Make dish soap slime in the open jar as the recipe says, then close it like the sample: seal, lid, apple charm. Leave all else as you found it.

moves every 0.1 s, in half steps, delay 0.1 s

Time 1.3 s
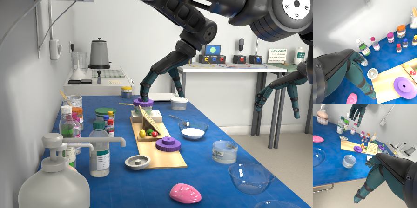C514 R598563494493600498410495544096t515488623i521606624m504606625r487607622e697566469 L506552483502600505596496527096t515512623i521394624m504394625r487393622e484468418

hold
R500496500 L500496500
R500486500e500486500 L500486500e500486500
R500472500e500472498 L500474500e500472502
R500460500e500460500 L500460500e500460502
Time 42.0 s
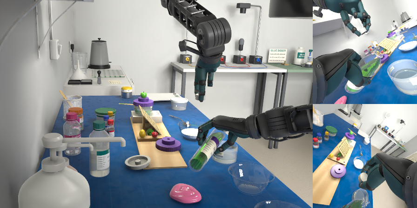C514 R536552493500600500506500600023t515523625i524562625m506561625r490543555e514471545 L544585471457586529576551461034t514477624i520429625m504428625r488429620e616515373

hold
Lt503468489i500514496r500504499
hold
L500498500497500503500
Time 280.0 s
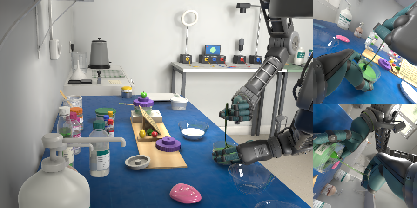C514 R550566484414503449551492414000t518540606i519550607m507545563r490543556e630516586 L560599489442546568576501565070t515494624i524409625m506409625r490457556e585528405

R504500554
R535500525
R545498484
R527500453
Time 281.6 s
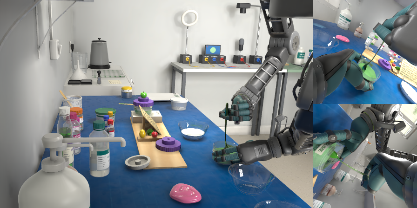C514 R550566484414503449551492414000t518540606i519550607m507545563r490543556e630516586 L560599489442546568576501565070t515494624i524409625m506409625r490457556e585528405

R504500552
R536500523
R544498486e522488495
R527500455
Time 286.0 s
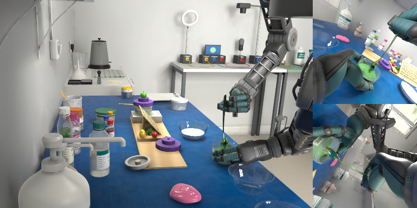C514 R551558488414503449551492414000t518540606i519550607m507545563r490543556e632510592 L560599490442545568576501565070t515494624i524409625m506409625r490457556e585528405

R498458500
R500462500
R500476500
hold
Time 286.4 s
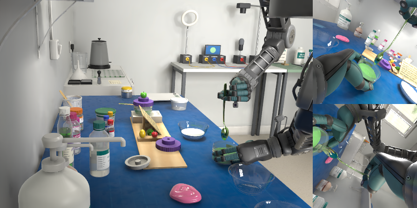C514 R551550488414503449551492414000t518540606i519550607m507545563r490543556e632508595 L560599490442545568576501565070t515494624i524409625m506409625r490457556e585528405

hold
hold
hold
hold
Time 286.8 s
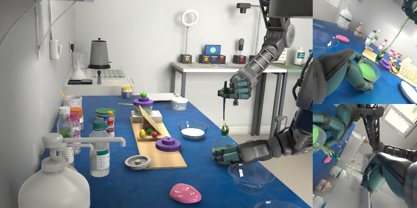C514 R551549488414503449551492414000t518540606i519550607m507545563r490543556e631508595 L560599490442546568576501565070t515494624i524409625m506409625r490457556e585528405

hold
hold
hold
hold
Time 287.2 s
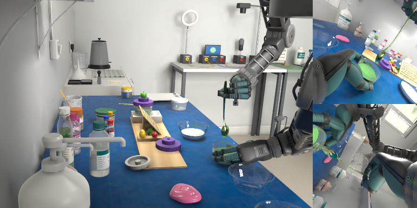C514 R551549488414503449551492414000t518540606i519550607m507545563r490543556e631508595 L560599490442546568576501565070t515494624i524409625m506409625r490457556e585528405

hold
hold
hold
hold
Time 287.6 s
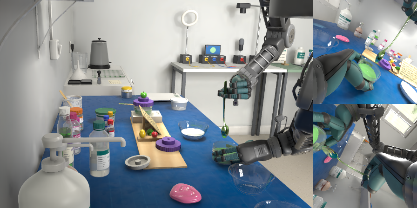C514 R551549488414503449551492414000t518540606i519550607m507545563r490543556e631508595 L560599490442546568576501565070t515494624i524409625m506409625r490457556e585528405

hold
hold
hold
R497486503501500504500
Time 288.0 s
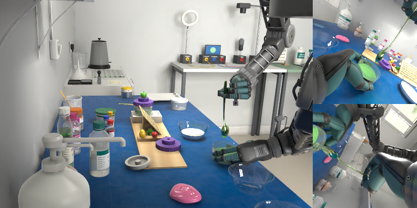C514 R551549488414503449551492414000t518540606i519550607m507545563r490543556e631508595 L560599490442546568576501565070t515494624i524409625m506409625r490457556e585528405

R493472511506498512500
R487472520511496523500
R479480530519496535500
R473484537524494547500
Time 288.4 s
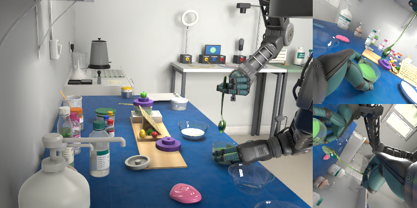C514 R550545490415498448552500415000t518540606i519550607m507545563r490543556e631506598 L560599490442546568576501565070t515494624i524409625m506409625r490457556e585528405

R470486542527492553500
R467484546530492558500
R465484545529492560500
R465484545529494560500
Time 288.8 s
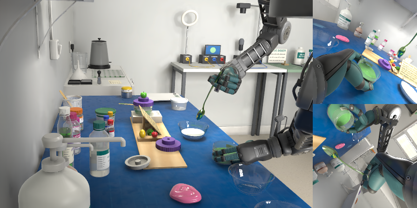C514 R543541499424475440548540422000t518540606i519550607m507545563r490543556e628502603 L560599490442546568576501565070t515494624i524409625m506409625r490457556e585528405

R464484547529494560500
R464484547532492559500
R466486550532490559500
R465488551532488559500
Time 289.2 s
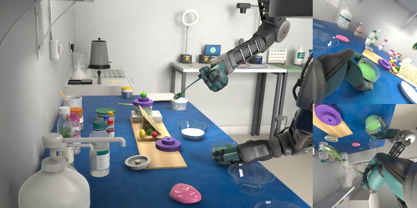C514 R537537509442461429527573437000t518540606i519550607m507545563r490543556e627500606 L560599490442546568576501565070t515494624i524409625m506409625r490457556e585528405

R467492554532488557500
R467494554532486555500
R469498554534484555500
R471500555534484555500
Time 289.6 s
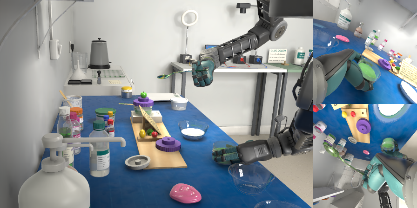C514 R531535519467460415498591458000t518540606i519550607m507545563r490543556e624499609 L560599490442546568576501565070t515494624i524409625m506409625r490457556e585528405

R475502556535482553500
R475502554537482554500
R475504554537482554500
R477506554537480552500
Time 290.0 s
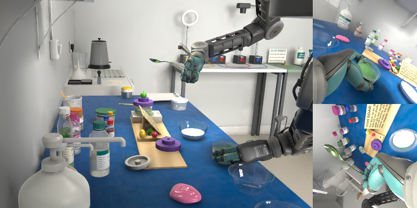C514 R526536530492477403465592481000t518540606i519550607m507545563r490543556e622497611 L560599490442545568576501565070t515494624i524409625m506409625r490457556e585528405

R479508555538478550500e482488516
R479510557538476550500
R480514559540474548500
R482518559543472545500
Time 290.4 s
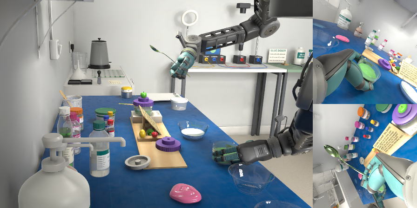C514 R523539541509501400438579495000t518540606i519550607m507545563r490543556e619495613 L560599490442545568576501565070t515494624i524409625m506409625r490457556e585528405

R484522560543470543500
R486524558544470541500
R490528559544468539500
R492532560545466535500
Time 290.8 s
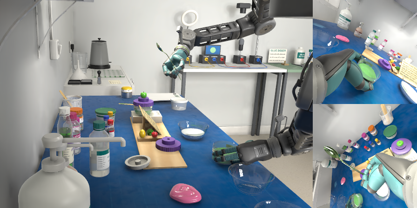C514 R520546555525541412415553501000t518540606i519550607m507545563r490543556e615492617 L560599490442546568576501565070t515494624i524409625m506409625r490457556e585528405

R492536560546466533500e486478517
R496544563548464532500e486478515
R499550566549462530500e486476515
R501558566547460525500
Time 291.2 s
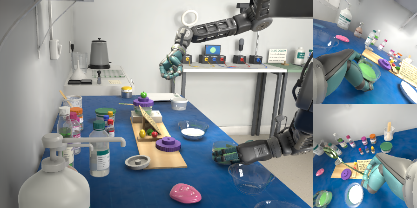C514 R519555569530574439406532492000t518540606i519550607m507545563r490543556e612488620 L560599490442546568576501565070t515494624i524409625m506409625r490457556e585528405

R503566566548460522500t502515490i503487491
R506574569550458516500
R510580570551456512500
R510582572551456510500
